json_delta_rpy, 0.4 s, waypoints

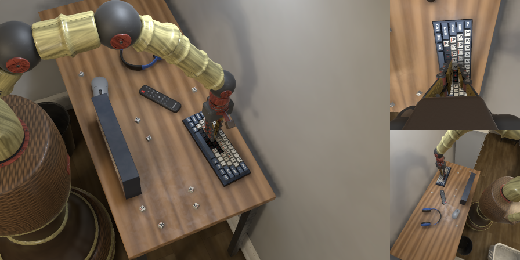R 694 88 67, -1 0 -100, 93 37 -1, 15. Base. Camera 456 -691 1401, 11 51 -85, 99 -13 5

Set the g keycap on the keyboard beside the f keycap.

{"arm": {"position": {"x": -0.5, "y": -1.1, "z": -1.8}, "rotation": {"roll": 0.3, "pitch": -0.3, "yaw": -0.1}}, "base": {"forward": 0.2, "left": 0.2, "turn_left": 0.0}}
